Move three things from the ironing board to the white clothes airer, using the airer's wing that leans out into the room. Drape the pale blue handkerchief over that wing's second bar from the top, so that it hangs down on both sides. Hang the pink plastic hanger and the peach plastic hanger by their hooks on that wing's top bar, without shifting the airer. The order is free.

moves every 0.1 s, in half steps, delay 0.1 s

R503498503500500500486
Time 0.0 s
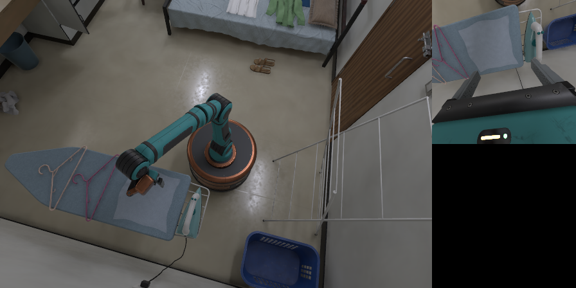C566 R432742312500600500597500475110

R499510514497500500500
R494528529494500503468
R489552553490500504500
R482572573486500505476
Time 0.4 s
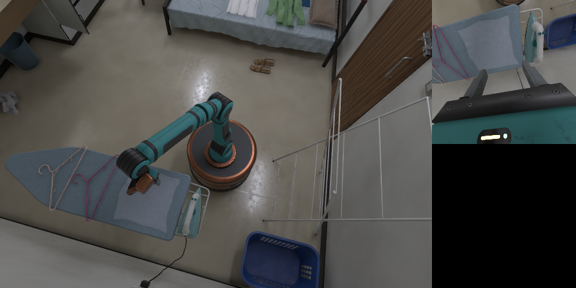C566 R431745314500600499597500475074

R478586585480500505500
R476594592476500506485
R476596592474500507500
R477596594474500507500
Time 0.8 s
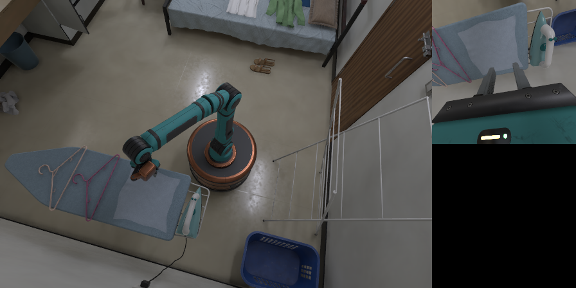C566 R428759327497599488597500475038

R476596592474500507500
R476598592474500507500
R474600591473500509500
R475602588474500507500
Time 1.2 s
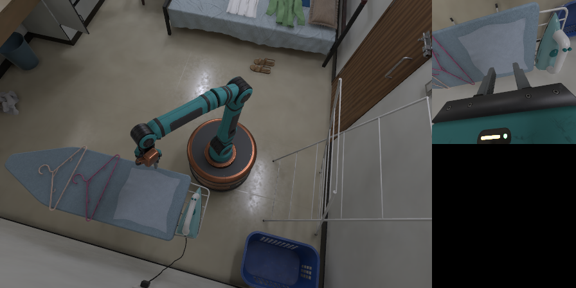C566 R423774341494596474597499475038

R473606581476500509500
R474610575477500507500
R476614554481500506500
R477616529486500505500
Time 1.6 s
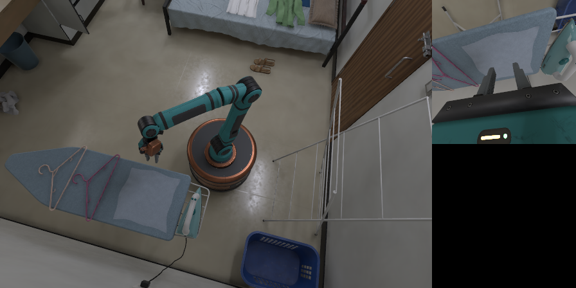C566 R419794355490591459597500476038

R482606501490500504500
R487586485
R494556484
R499528490
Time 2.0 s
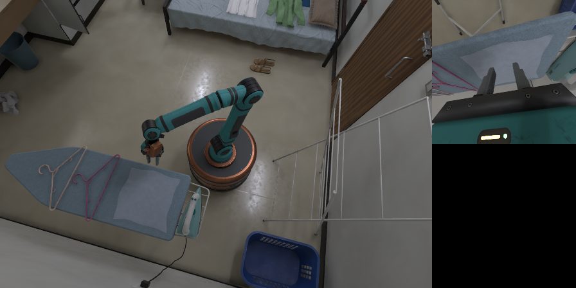C566 R416808354489589455597500476038

R500510497
hold
hold
hold
hold
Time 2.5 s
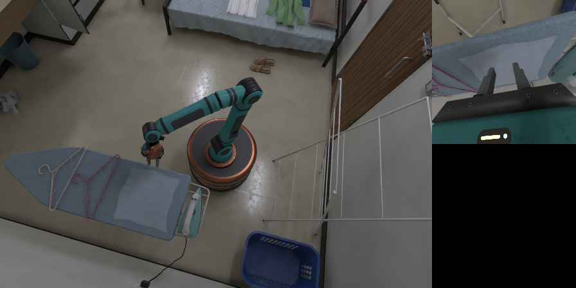C566 R416811353489589455597500476038

hold
R501496501
R503496503
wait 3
R501500499
R499518487
R496540474500502500500
R491566457
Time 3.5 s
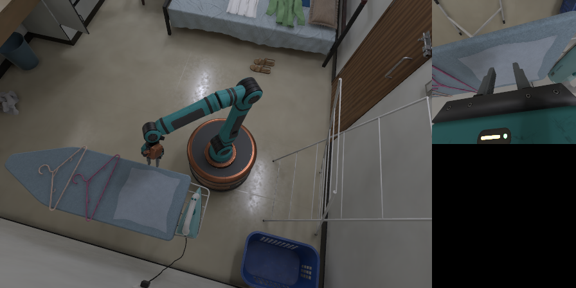C566 R416811353489589455597500476038

R490580447500504500500
R491578451
R495566462
R497552476500502500500
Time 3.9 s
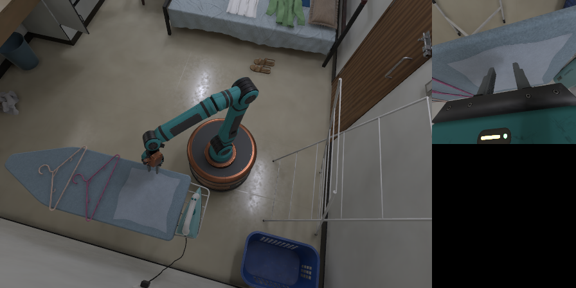C566 R414824345488589456597500474038

R498542486
R499536490
R500534494
R500524497
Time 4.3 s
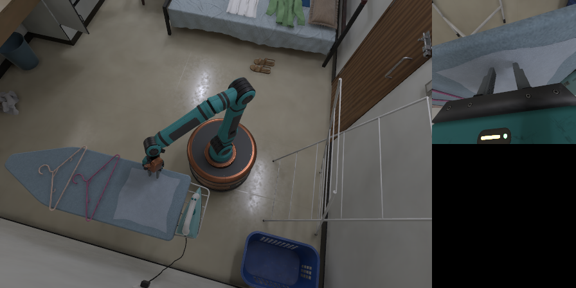C566 R413830342488589456596500474038

R501514499
R501510499500500500490
R500510500500500500490
R500510500500500500490
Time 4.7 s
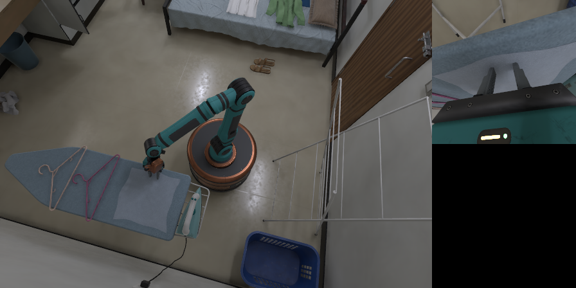C566 R413832342488589456596500474030

R500510500500500500490
R500510500500500500490
R500510500500500500490
R500510500500500500490
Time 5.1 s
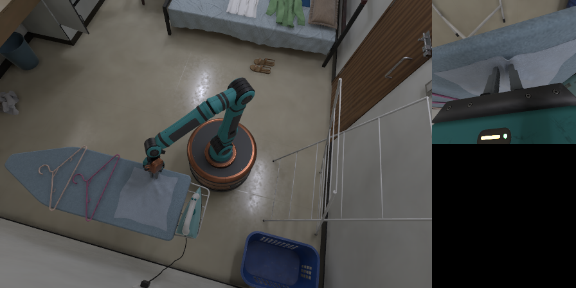C566 R414832342488589455596500474020

R500510500501500499493
R500510500503500500495
hold
hold
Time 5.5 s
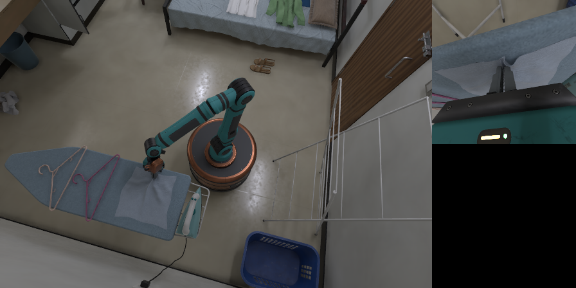C566 R414832341488589455596500474005

R499510501500500500500
hold
hold
hold
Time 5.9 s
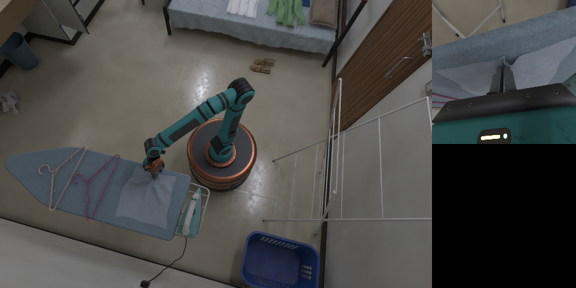C566 R414832341488589455596500474005

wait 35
R499506501
R499482501
R500452503
R501410510
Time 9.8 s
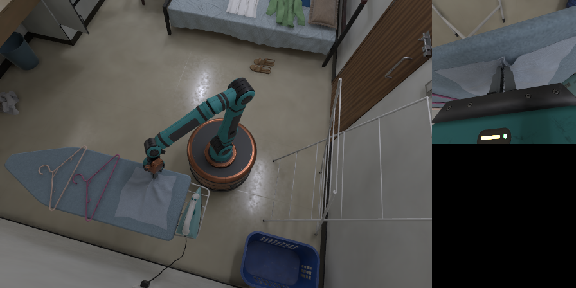C566 R414832341488589455596500474003

R506378522501500501495
R510364532
R512368537
R513388535
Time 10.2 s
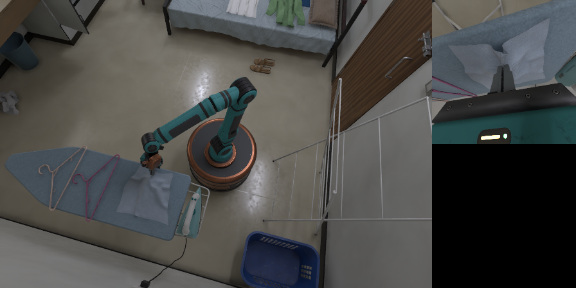C566 R414817344488589456596500474002

R510414529
R506446519
hold
hold
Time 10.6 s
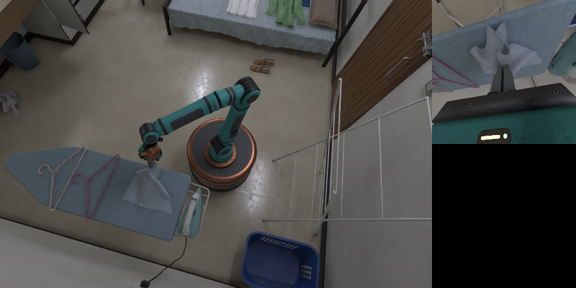C566 R415801348488589456596500474002

R501496501
hold
hold
hold
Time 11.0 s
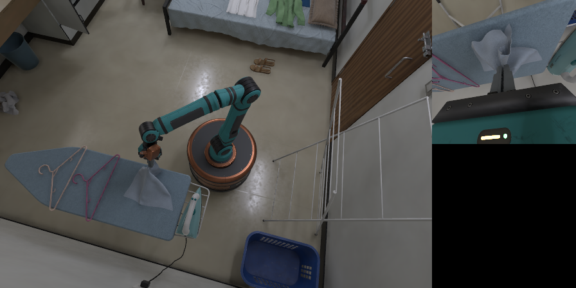C566 R415800349488589456596500474002

hold
hold
R514474512
R529450523
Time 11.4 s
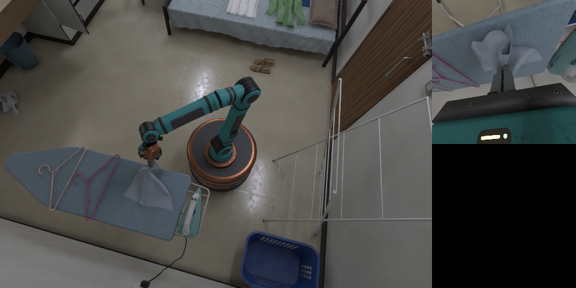C566 R415800349488589456596500474002

R545416538
R559396547
R566384551
R568380554
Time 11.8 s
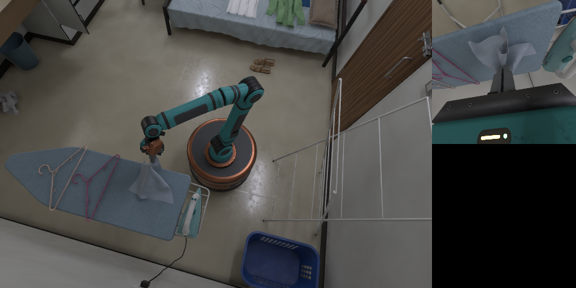C566 R422788354488589456596500474002

R571378552499498499500
R576380545497494497500
R588382528493488495500
R600390512490482492500
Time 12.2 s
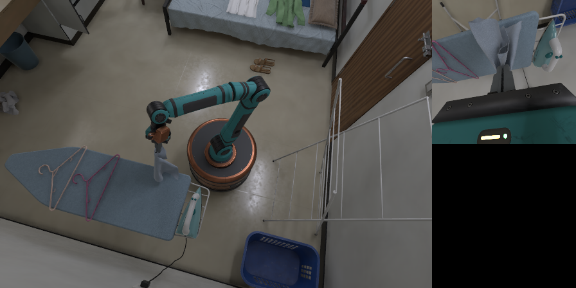C566 R433769361489589455597500475002

R611402488486478491500
R620416469485474489500
R624432446484470488500
R628446432484468488500
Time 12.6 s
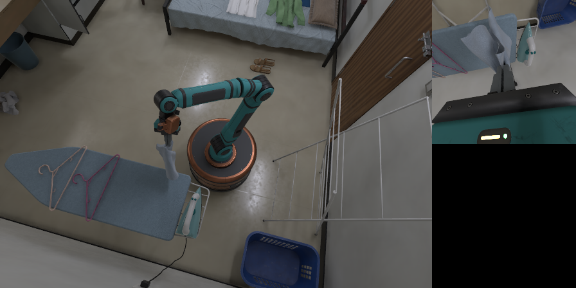C566 R448756360496586450599495484002

R626460418482468486500
R625472411482466486500
R621482404479466486500
R621488401479464486500
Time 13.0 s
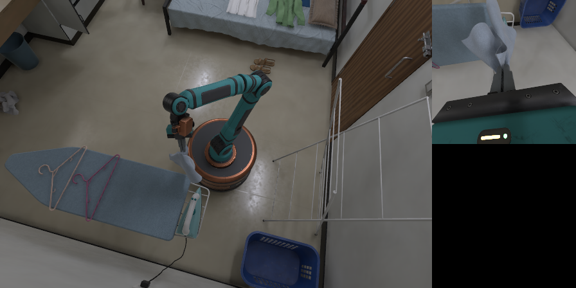C566 R468748349510582443599489501002

R619494399478464485500
R621496401480462483500
R625500405477462483500
R630502414477462483500
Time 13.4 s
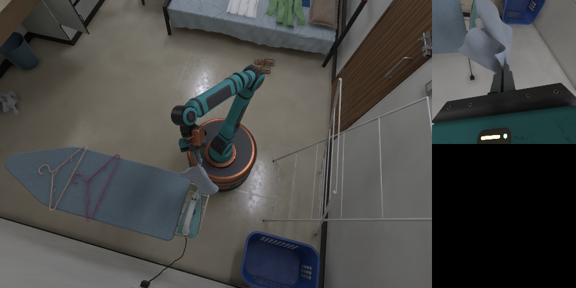C566 R486747333527574439596483522002

R639504430477460483500
R646506446480460483500
R652506468480460483500
R654508487478460485500
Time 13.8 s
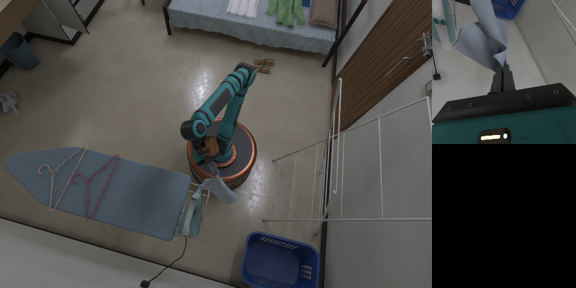C566 R507747321545565438588480543002

R654510514477460483500
R650512537477460483500
R642512561480460483500
R635512577480460483500
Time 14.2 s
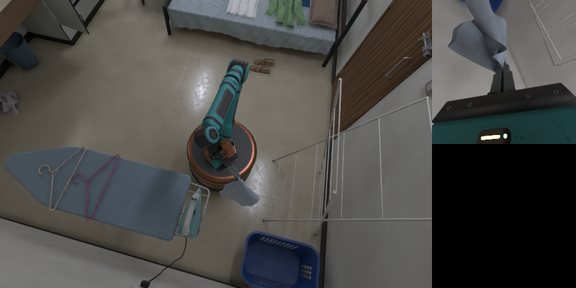C566 R534749322565552444573480565002

R624514592481462485500
R620514602481462485500
R614514610481462485500
R611514610481462485500
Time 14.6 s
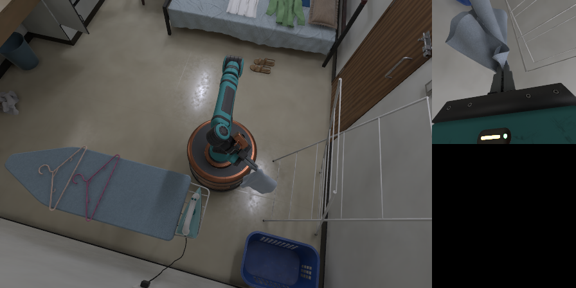C566 R554751335579541454557483581002

R611516610481464485500
R611518607482466486500
R606518598484468488500
R602518588485470489500
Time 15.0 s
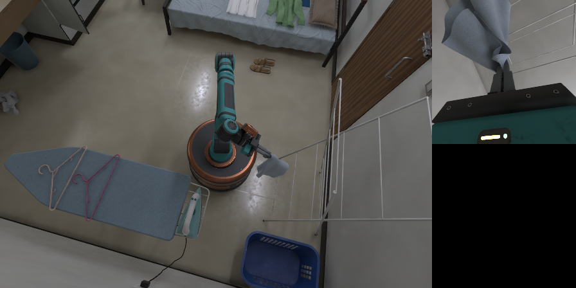C566 R570753350588532464541488590002

R598518575486474491500
R597520566489476491500
R599520559489478491500
R605524545489478491500
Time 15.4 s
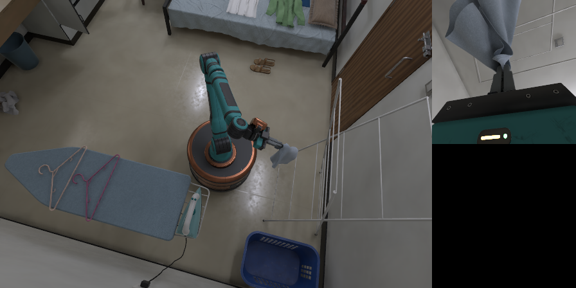C566 R587756365594524476526494596002

R615526531489478491500
R623532513490480492500
R628534495493484495500
R620534483494490497500
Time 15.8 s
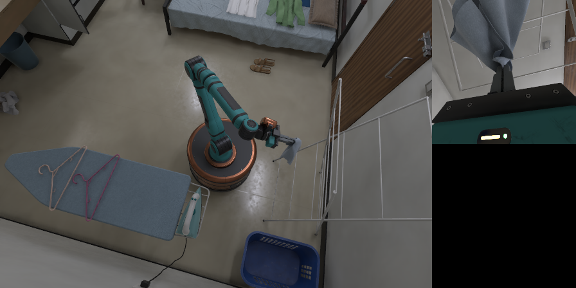C566 R605760369597519486515499599002

R603530479
R573522485
R543512491
hold
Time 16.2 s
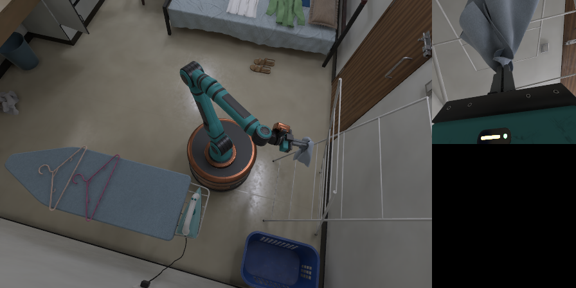C566 R620764366598517489511500599002

hold
hold
hold
hold
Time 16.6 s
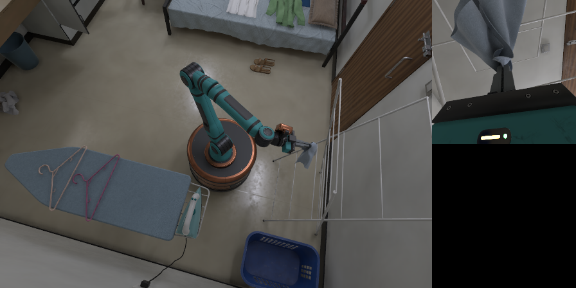C566 R621764366598517489512500599002

hold
R500502500
hold
hold
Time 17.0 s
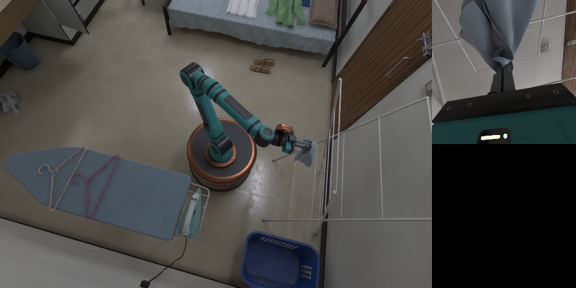C566 R621765366598517489512500599002

hold
hold
hold
hold
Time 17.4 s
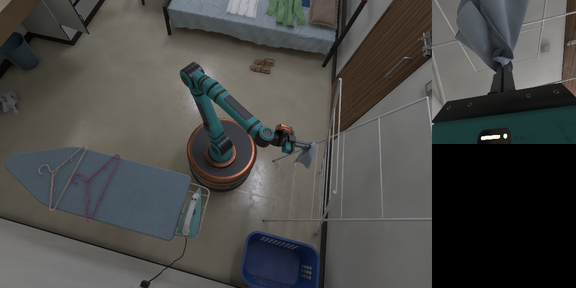C566 R621765366598517489512500599002

R530504494
R560510489
R600520479
R623524475500498500500
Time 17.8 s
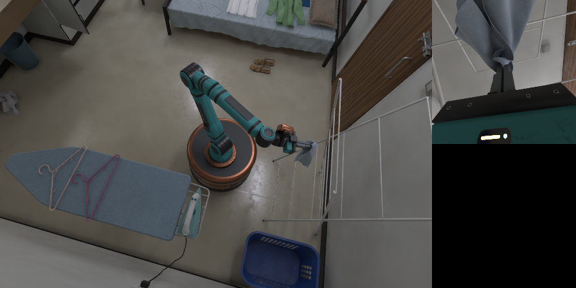C566 R626766365598518488512500599002

R640528473
R644528471
R640526473
R632522472
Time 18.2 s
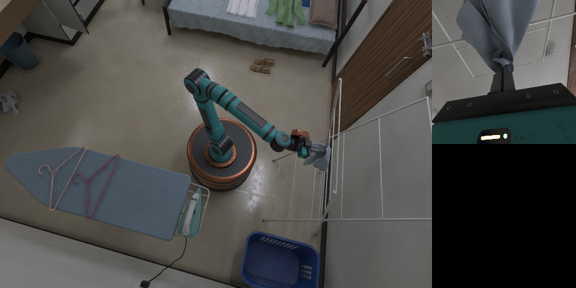C566 R647770360598518489511500599002

R624516473500500500500
R622514473
R619512473501500501500
R617510474
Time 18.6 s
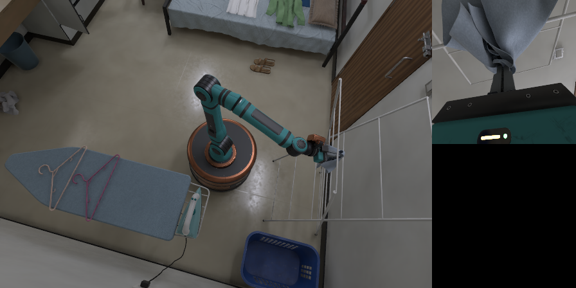C566 R667773355598518489511500599002

R606496477
R591482482499500499500
R573460485499500496500
R559446487499500493500
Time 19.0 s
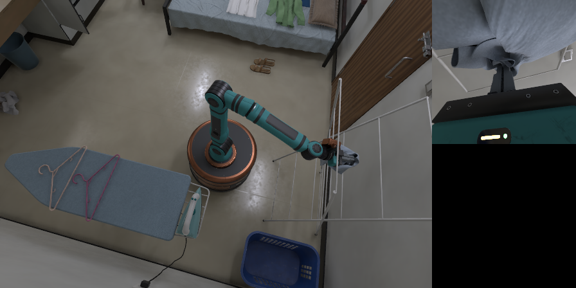C566 R683774351598519489511500599002

R557442489499498490500
R559446487499498490500
R561458487498500489500
R554470488499500490500
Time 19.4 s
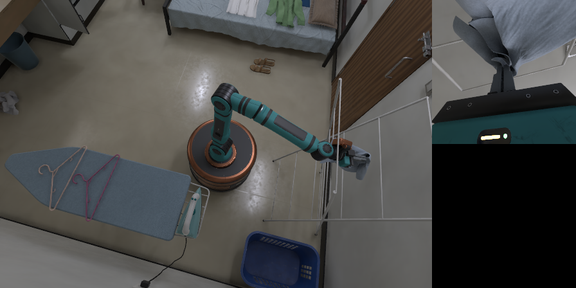C566 R694765349598515490511500599002

R517488498499500496500
R477502507500500503500
R447518516501500507500
R435532518501500510500
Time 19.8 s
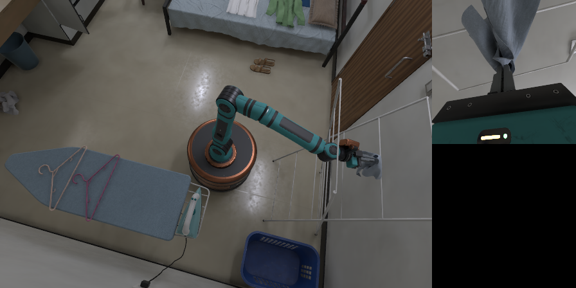C566 R698763347599512489511500599002

R440546517501500510500
R444554516500500508500
R440550517500500506500
R431544519
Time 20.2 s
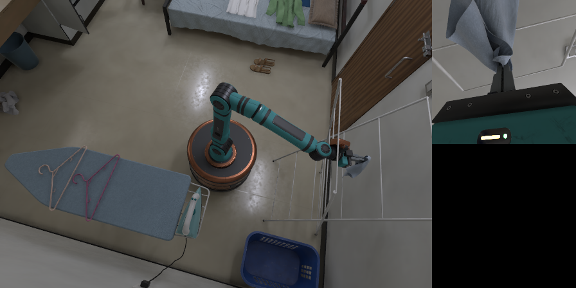C566 R687771350598517489511500599002

R421528523
R412516526
R407506525
R404504525
